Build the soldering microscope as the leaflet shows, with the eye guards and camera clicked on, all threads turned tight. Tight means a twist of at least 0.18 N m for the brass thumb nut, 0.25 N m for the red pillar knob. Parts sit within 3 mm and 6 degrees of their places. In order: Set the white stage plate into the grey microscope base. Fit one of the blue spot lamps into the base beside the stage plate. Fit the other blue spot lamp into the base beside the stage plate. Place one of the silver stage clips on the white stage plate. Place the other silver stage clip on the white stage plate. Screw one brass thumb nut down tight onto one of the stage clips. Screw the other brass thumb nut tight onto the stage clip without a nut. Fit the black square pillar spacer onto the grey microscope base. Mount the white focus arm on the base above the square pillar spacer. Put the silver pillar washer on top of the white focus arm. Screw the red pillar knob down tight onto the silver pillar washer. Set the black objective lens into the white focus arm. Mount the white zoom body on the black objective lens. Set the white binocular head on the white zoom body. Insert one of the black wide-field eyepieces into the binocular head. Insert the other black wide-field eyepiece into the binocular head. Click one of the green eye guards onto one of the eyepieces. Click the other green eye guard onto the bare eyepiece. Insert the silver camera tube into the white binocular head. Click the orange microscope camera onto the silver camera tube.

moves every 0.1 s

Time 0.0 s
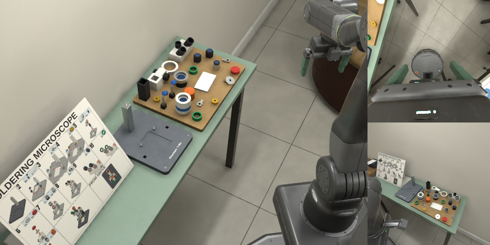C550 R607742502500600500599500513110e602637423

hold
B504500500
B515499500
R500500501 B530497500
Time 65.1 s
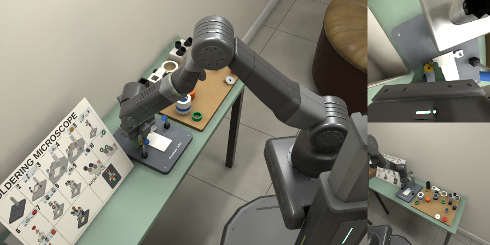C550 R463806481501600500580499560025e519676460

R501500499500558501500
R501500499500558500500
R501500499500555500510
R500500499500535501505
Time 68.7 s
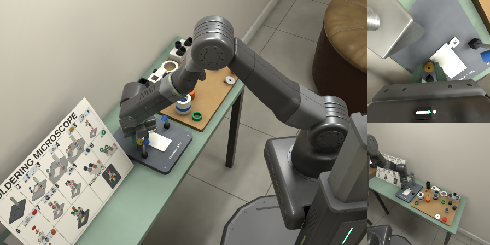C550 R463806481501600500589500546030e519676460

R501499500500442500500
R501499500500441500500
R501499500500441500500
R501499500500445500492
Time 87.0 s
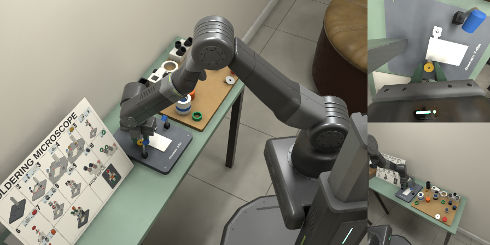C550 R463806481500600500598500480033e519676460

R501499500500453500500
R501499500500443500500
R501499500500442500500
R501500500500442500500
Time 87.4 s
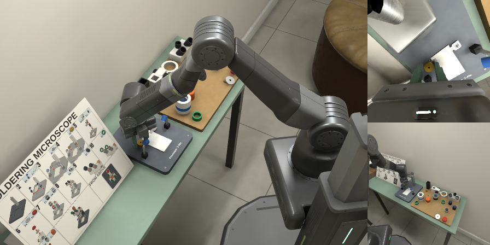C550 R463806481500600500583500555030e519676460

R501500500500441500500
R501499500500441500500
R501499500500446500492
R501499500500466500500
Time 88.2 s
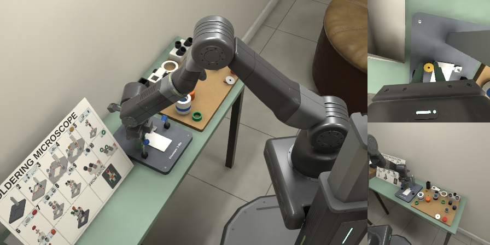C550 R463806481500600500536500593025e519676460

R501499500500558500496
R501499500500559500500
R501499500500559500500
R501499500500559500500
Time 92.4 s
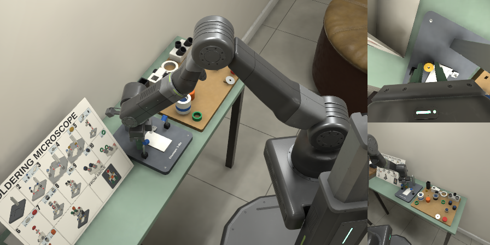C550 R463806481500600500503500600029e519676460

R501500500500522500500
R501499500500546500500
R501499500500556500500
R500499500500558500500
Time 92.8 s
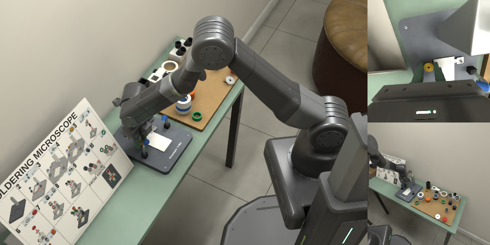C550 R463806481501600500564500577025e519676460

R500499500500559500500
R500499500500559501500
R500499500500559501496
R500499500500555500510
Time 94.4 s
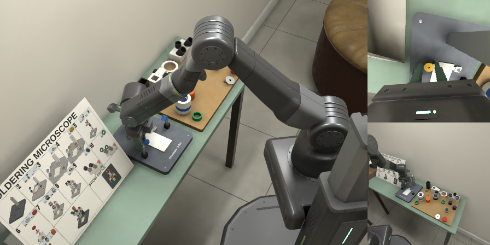C550 R463806481500600500516500599030e519676460

R501499500500472500500
hold
hold
R500500500500504500500
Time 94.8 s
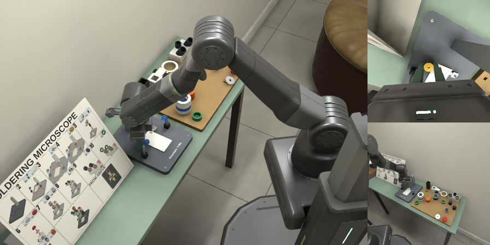C550 R463806481500600500501500600024e519676460

R500500500500525500500
R500500500500547500500
R500500500500557500500
R500500500500559500500
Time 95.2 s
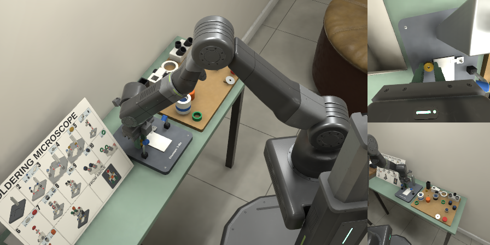C550 R463806481501600500565500576024e519676460

R500500500500559500500
R500500500500555501500
R501500500500535501500
R501499499500513500500
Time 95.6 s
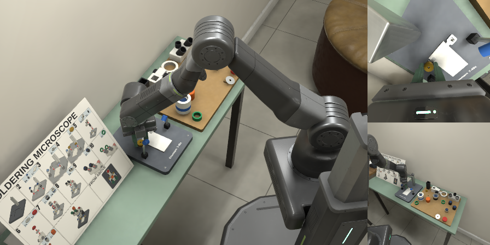C550 R463806481500600500597500524024e519676460

hold
hold
R500499500500501500510
R500499500500501500506
hold
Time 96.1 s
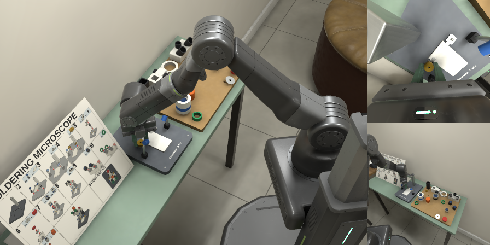C550 R463806481500600500597500523034e519676460

R501500500
hold
hold
R501499500
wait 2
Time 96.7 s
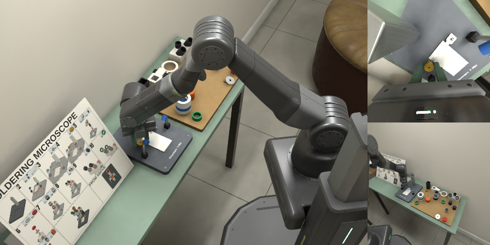C550 R463806481500600500597500523030e519676460

R501492500
R501484501500500500505
R502472506500498500500
R504465515500494500500
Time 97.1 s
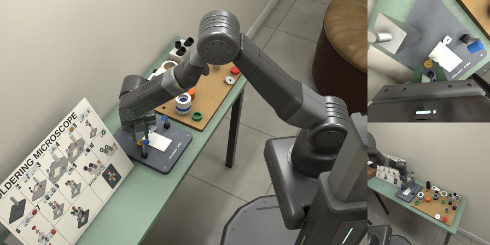C550 R463797483500600500597500525030e522672460

R507470530500487500500
R510482544500480500500
R511492551500477500500
R512497553500477500500
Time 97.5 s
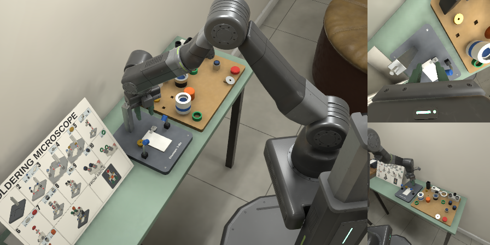C550 R467790502500600500585500553035e528668469

R513500553500477500500
R512500553500477500500
R512502552501477500500
R512507549501477500500
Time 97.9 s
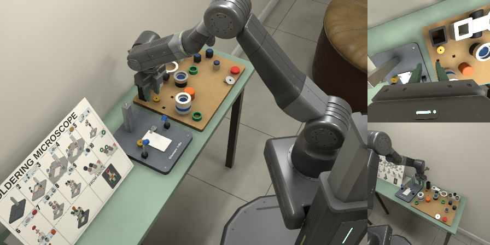C550 R472791525500600500562500579035e529671482

R509520537500482500500
R506531524500489500500
R503528511501495500500
R502518503
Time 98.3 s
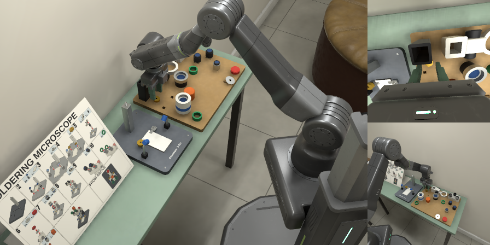C550 R474802535500600500549500587035e525679491

R501508499
R501502499
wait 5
R501499499
hold
hold
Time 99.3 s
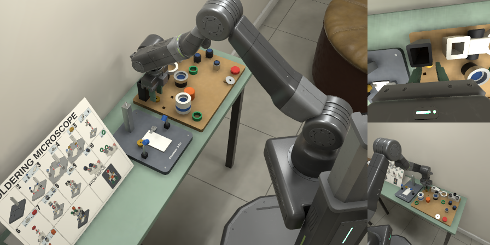C550 R474804534500600500550500587035e525680491

R500503499500499500500
R500508499
R501510499
R501509499
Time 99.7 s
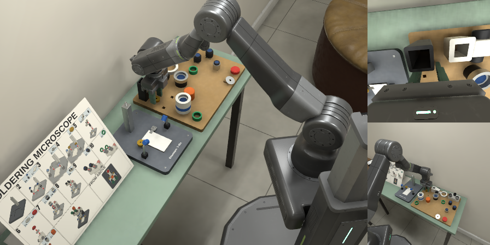C550 R474807534500600500549500587035e523682492

R501505499
hold
hold
R501499500500500500484
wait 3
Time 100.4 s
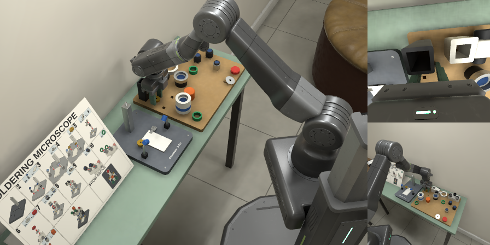C550 R474808534501600500549500587025e523683492

hold
hold
R501499499500500500492
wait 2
R501493499
R500487497500497501500
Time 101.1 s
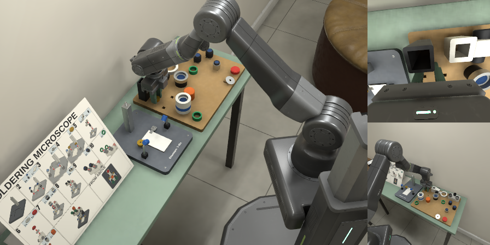C550 R474807534501600500549500587024e523682492

R500484487500487500500
R500484476500476500500
R500485468500468500500
R500487464500465500500
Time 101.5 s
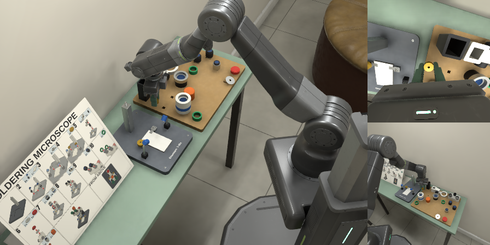C550 R474800523500600500512500599024e525676486

R499488463500463500500
R499488464500463500500
R500488464500463500500
R500490464500464500500
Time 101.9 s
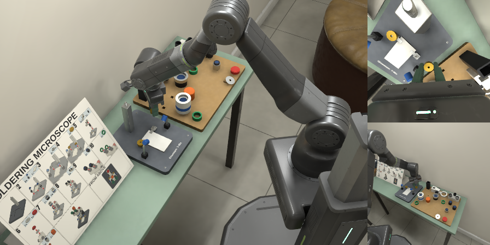C550 R473796507500600500456500590024e527670476

R500500469499469500500
R500511477499476500500
R500515487500487500500
R501513496500496500500
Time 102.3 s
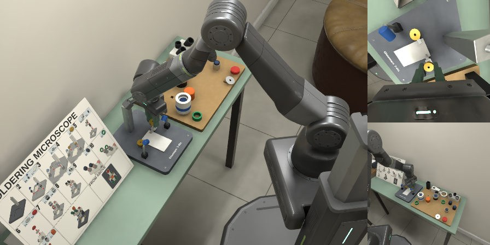C550 R473800499501600500432500573024e526670470

R501507500
hold
hold
R501502500
R502504500500500501500
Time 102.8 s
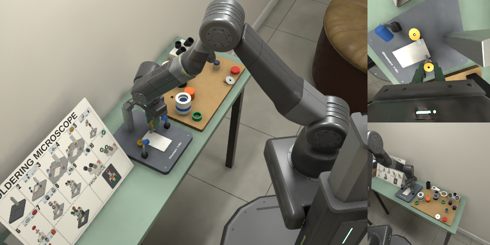C550 R473802499500600500432500573024e525671470

R502504500
R501504500
R501504500
R501504500
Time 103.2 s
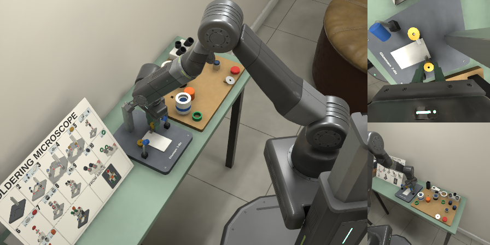C550 R473804499500600500432500573024e524672471

hold
hold
hold
R500501500
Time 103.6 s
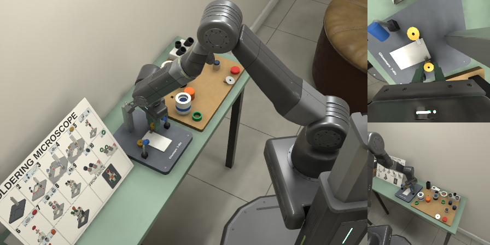C550 R473804499500600500432500573024e523673471

R500503500500504500500
R501502499500524500500
R501502499500546500500
R501502499500556500500
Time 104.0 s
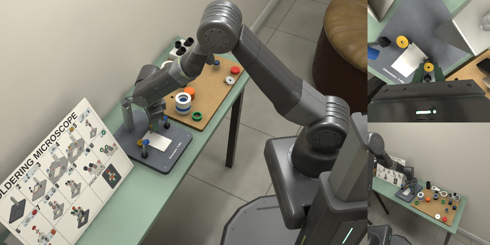C550 R473805499500600500472500596024e523673471

R501502499500558500500
R501502499500558500500
R501502499500558500500
R501502499500558500500
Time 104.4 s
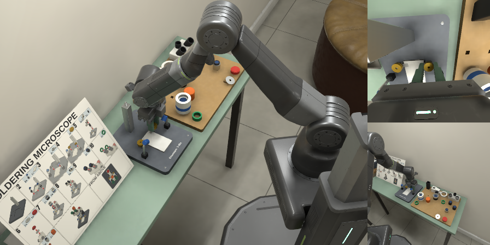C550 R473805499500600500555500583024e523673471

R501502499499554500510
R501502499499535501506
R501502499500510500500
R501502499500478500500
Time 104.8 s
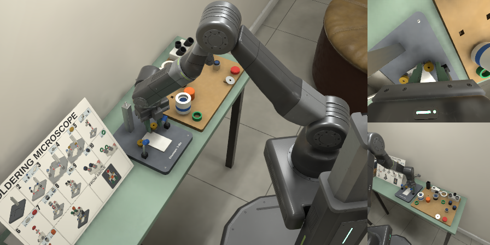C550 R473806499500600500581500559034e523673471

R500500500500453500500
R501499500500444500500
R501499500500442500500
R501499500501441500500
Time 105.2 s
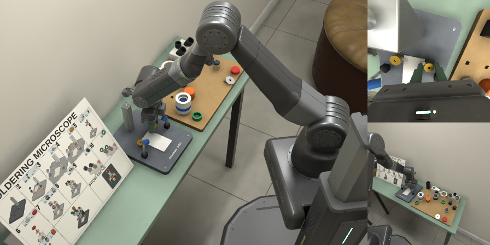C550 R473806499500600500509500600030e523674471

R501499500501441500500
R501499500500442500500
R500500500500446500492
R500500500500465500500
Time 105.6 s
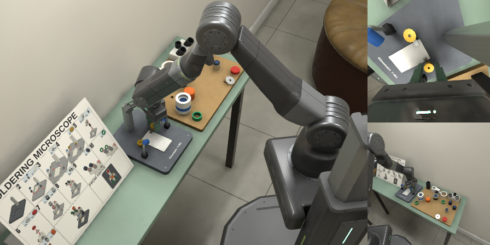C550 R473806499500600500434500575030e523673471

R501499500500491500500
R501499500500522500500
R501499500500547500496
R501499500500557501500
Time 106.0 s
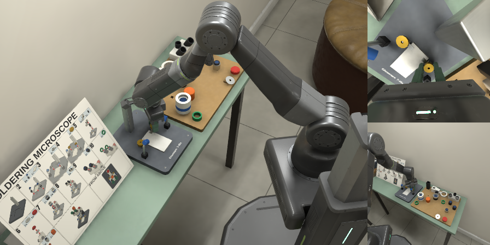C550 R473806499500600500470500595025e523674471

R501499499500558501500
R501499499499558500500
R501499499499559500500
R501499499499559500500
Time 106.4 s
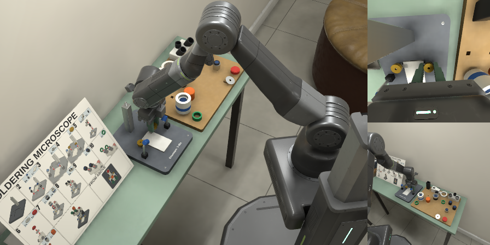C550 R473806499500600500555500583024e523674471

R501499499499554500510
R501499499500534501505
R501499499500509501500
R501499499500478500500
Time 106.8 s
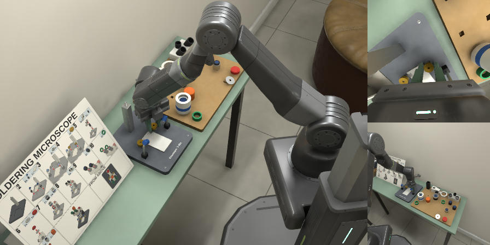C550 R473806499500600501581500559034e523673471

R501499499500454500500
R501499500500443500500
R501499500500441500500
R500499500500442500500
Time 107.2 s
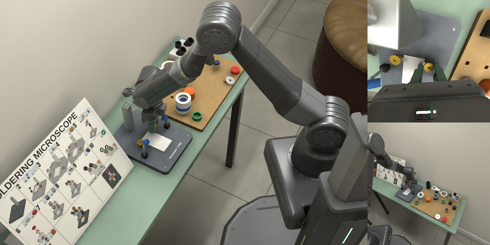C550 R473806499499600500509500600029e523673471

R500499500500442500500
R501500500501441499500
R501500500501445500492
R501499499500466500500
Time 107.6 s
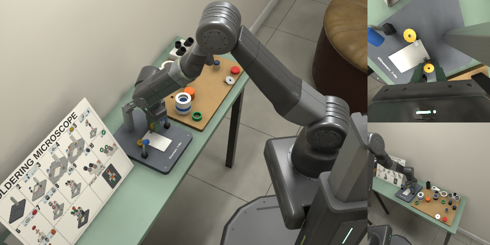C550 R473806499500600500433500575029e523674471

R501499500500487500500
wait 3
R501500500500500500495
hold
hold
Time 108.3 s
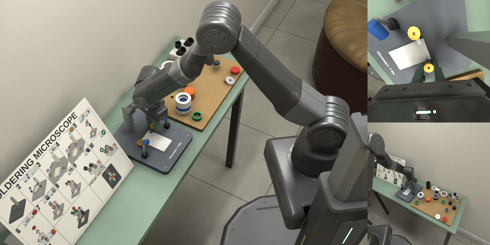C550 R473806499500600500429500571025e523673471

R501500500500525500500
R501500500500550500500
R501500500500558500500
R501499499500558500500
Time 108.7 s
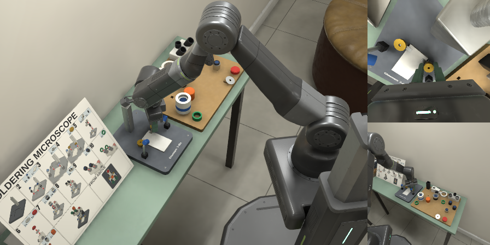C550 R473806499500600500481500598025e523674471

R501499499500558501500
R501499499499559501500
R501499499499559500500
R501499499499554500510
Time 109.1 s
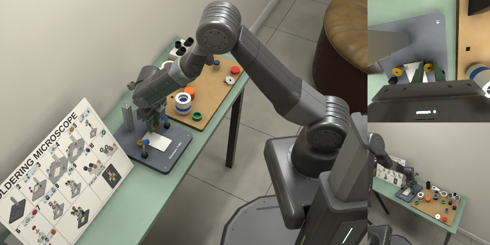C550 R473806499500600500564500577025e523674471

R501499499500534500505
R501499499500509500500
R501499499500478501500
R501499500500454500500
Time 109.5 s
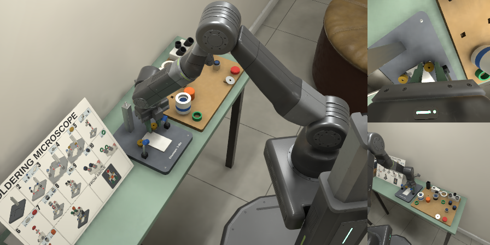C550 R473806499500600501575500566030e523673471

R501499500500444500500
R500500500500442500500
R500500500500441500500
R501499500500441500500
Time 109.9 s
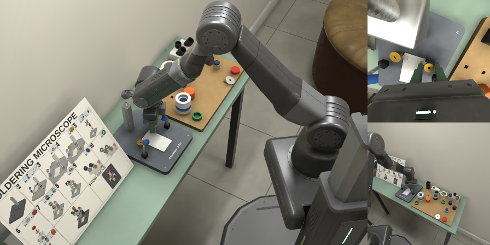C550 R473806499500600500498500600030e523674471

R501499500501441500500
R501499500501445500492
R501499500500466500500
R501499500500492500500
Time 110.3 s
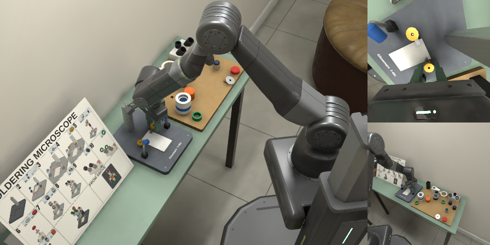C550 R473806499500600500433500574030e523673471

R500499500500522500500
R501500499500546500500
R501500499500557500500
R501500499499558500495
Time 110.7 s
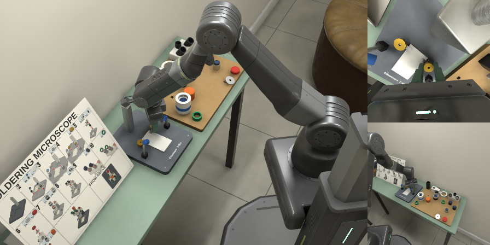C550 R473806499500600501470499595025e523673471

R501500499499558501500
R501499499500559501500
R501499499499559500500
R501499499499555500510
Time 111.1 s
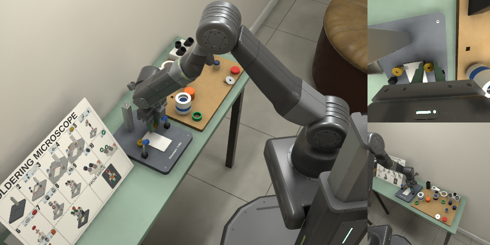C550 R473806499500600500564500577025e523673471

R501499499500535500505
R501499499500509501500
R501499500500478500500
R500499500500453500500
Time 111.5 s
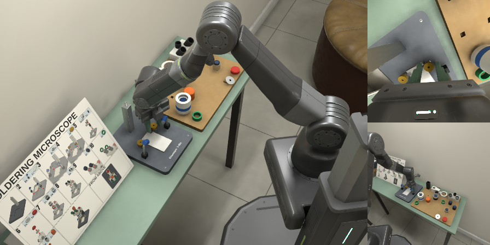C550 R473806499500600501576500565030e523673471

R500500500500443500500
R501500500500442500500
R501499500500441500500
R501499500500441500500
